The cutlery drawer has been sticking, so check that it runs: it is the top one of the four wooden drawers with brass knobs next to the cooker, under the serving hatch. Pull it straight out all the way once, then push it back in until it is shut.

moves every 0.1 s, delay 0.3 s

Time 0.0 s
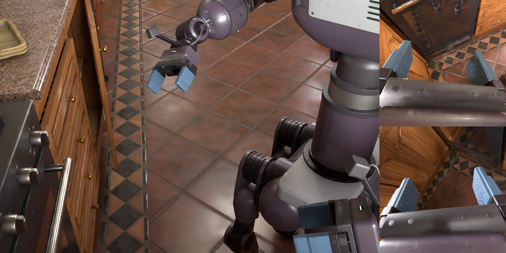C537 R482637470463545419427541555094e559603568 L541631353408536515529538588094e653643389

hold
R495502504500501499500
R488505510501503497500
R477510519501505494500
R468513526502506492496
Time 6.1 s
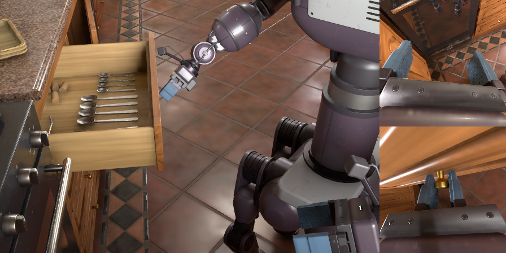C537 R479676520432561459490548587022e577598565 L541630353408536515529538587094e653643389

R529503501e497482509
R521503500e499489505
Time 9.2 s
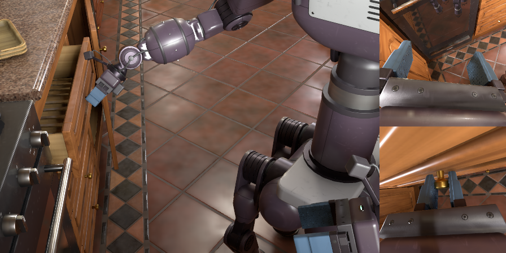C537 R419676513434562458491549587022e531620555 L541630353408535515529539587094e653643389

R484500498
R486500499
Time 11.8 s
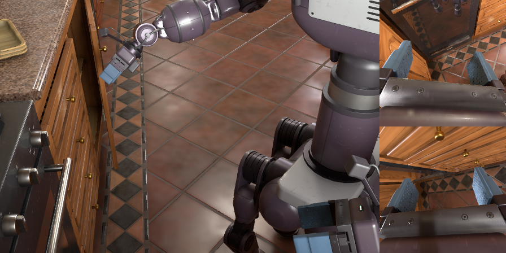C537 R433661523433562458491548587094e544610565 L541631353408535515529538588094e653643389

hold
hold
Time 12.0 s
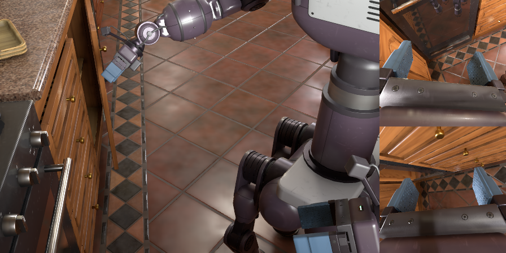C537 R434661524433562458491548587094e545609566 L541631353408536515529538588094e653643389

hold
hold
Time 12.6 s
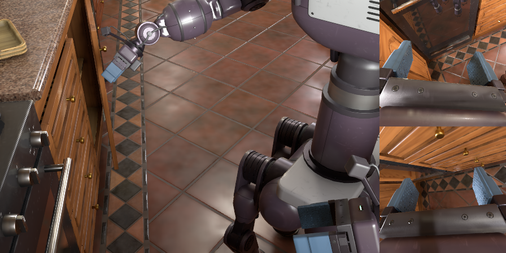C537 R434661523433562458490549587094e545609566 L541631353408536515529538588094e653643389

hold
hold
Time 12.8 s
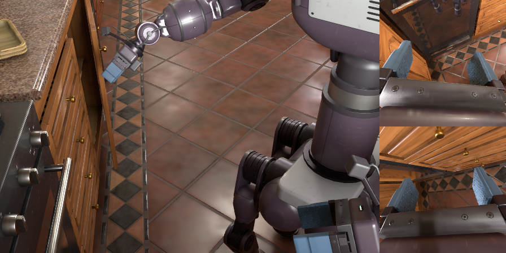C537 R434661523433562458490549587094e545609566 L541631353408536515529538588094e653643389

done
